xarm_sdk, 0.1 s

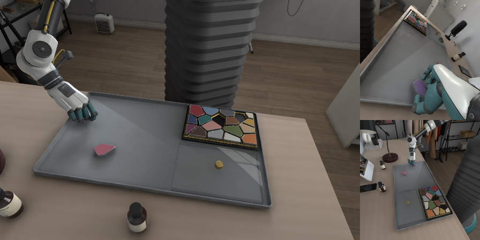R 218 -569 13, 0 0 -100, 72 70 0, 26, tips 16 19 107, 16 76 108, 6 43 75, -10 41 65, -22 39 59. Base. Camera 828 -485 544, -65 29 -70, 36 93 5
arm.set_servo_cartesian([218.0, -569.0, 12.7, -179.8, -0.1, 134.2])
arm.set_gripper_position(227)
arm.move_thumb(15.7, 18.7, 106.5)
arm.move_index(16.2, 75.7, 107.5)
arm.move_middle(6.3, 43.2, 74.5)
arm.move_ring(-9.7, 40.6, 65.5)
arm.move_little(-21.7, 38.9, 59.4)
base.move(0.0, 0.0, 0.0)

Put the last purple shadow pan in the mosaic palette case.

arm.set_servo_cartesian([218.0, -569.2, 12.5, -179.7, -0.1, 134.2])
arm.set_gripper_position(190)
arm.move_thumb(16.7, 22.7, 106.6)
arm.move_index(17.2, 70.7, 107.5)
arm.move_middle(6.3, 43.2, 73.8)
arm.move_ring(-9.7, 40.6, 65.6)
arm.move_little(-21.5, 38.9, 59.5)
base.move(0.0, -0.1, 0.0)
